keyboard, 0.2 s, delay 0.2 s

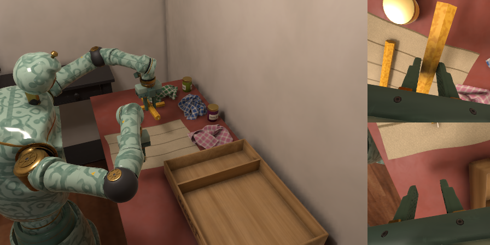R -184 800 832, 1 100 0, 93 -1 36, 40. L -160 776 1159, 0 100 0, 89 0 46, 28. Base. Camera 906, 0 60 80, 100 1 0

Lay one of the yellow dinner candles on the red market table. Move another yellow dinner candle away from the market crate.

L> a2 f13 s30 e2 x4
